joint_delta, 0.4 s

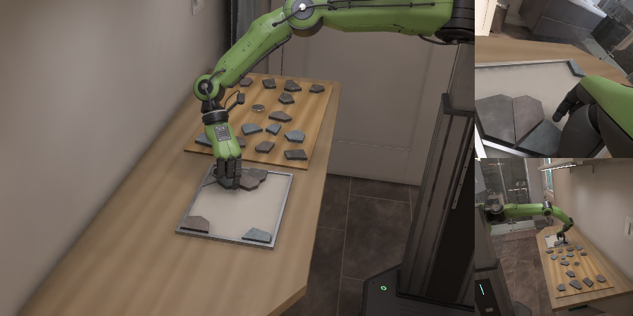R joints -58 92 51 59 62, 281 -636 26, 0 0 -100, 81 58 0, 34, tips 15 13 124, 15 80 126, 6 44 74, -10 40 66. Torso joints 707. Base. Camera 1282 -343 732, -82 -22 -53, -27 96 1

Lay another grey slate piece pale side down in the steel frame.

R500499505493499499t500500500i500500500m500500500r500500500 T522 B500500500
